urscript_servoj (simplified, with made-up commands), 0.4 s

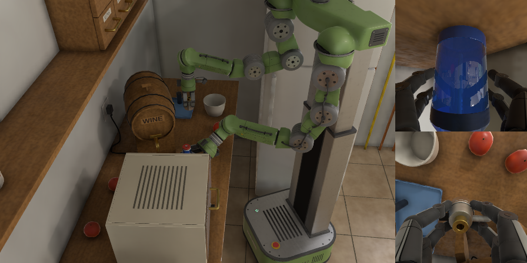R joints 15 -24 87 46 51 -136 -43, 476 -307 159, 4 -1 -100, 19 98 -1, 27, tips 19 -21 146, 18 22 146, -18 18 146, -18 -18 146. L joints -36 -4 14 86 110 72 133, 581 40 84, 83 22 -50, -26 97 0, 87, tips 18 53 147, 18 -50 146, -18 -50 146, -18 48 146. Torso joints 816. Base. Camera 849 1197 1286, -20 -74 -65, -95 30 -4
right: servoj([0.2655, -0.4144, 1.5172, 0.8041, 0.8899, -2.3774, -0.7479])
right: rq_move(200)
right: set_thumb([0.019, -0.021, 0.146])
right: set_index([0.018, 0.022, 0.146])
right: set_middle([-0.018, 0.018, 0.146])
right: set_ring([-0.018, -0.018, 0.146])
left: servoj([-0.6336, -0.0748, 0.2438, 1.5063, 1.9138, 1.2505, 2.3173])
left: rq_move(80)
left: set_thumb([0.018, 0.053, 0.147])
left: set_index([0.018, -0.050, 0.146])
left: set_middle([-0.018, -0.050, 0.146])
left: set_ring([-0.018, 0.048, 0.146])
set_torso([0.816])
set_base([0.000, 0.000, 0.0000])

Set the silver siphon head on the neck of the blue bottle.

right: servoj([0.0264, -0.4120, 1.5712, 0.8646, 1.0726, -2.6170, -0.6538])
right: rq_move(231)
right: set_thumb([0.018, 0.001, 0.136])
right: set_index([0.019, -0.009, 0.132])
right: set_middle([-0.017, -0.010, 0.132])
right: set_ring([-0.017, 0.009, 0.133])
left: servoj([-0.6338, -0.0751, 0.2426, 1.4979, 1.9124, 1.2435, 2.3283])
left: rq_move(90)
left: set_thumb([0.018, 0.049, 0.147])
left: set_index([0.018, -0.049, 0.146])
left: set_middle([-0.018, -0.048, 0.146])
left: set_ring([-0.018, 0.047, 0.146])
set_torso([0.819])
set_base([0.000, 0.000, 0.0001])
